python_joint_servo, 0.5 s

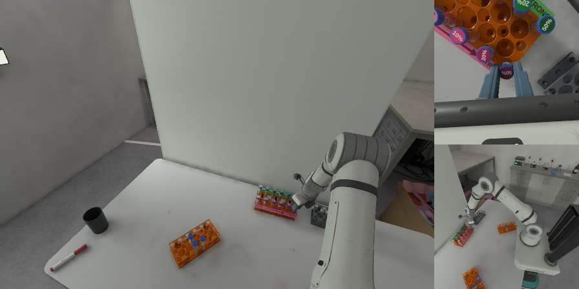R joints 14 52 97 19 25 -66, 642 -119 96, 16 10 -98, 56 -83 1, 19. Torso joints 574. Base. Camera 10 166 872, 81 14 -57, 18 -98 0
arm.servo_j([0.253, 0.906, 1.686, 0.335, 0.435, -1.148])
arm.gripper.move(0.019)
torso.move(0.574)
base.move(0.000, 0.000, 0.000)

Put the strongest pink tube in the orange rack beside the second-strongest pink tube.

arm.servo_j([0.253, 0.907, 1.685, 0.335, 0.435, -1.147])
arm.gripper.move(0.036)
